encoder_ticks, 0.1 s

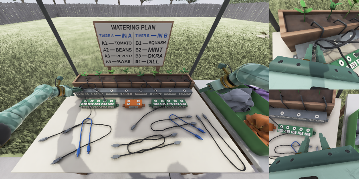R joints 84 74 -79 95 103 -68 20, 559 -428 198, 48 15 -86, 34 -94 2, 34. L joints 58 47 -50 46 130 -47 -56, 680 433 92, 73 -41 -55, -50 -87 -1, 13. Torso joints 313. Base. Head 0 43. Camera 157 -1 575, 73 0 -68, 0 -100 0
3007,2891,1146,3131,3219,1277,2275,34,2706,2582,1482,2569,3524,1514,1414,13,313,0,0,2048,2047,2537

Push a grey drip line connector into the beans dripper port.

3008,2888,1146,3128,3220,1275,2276,34,2706,2558,1487,2527,3526,1502,1391,0,313,0,0,2048,2047,2537
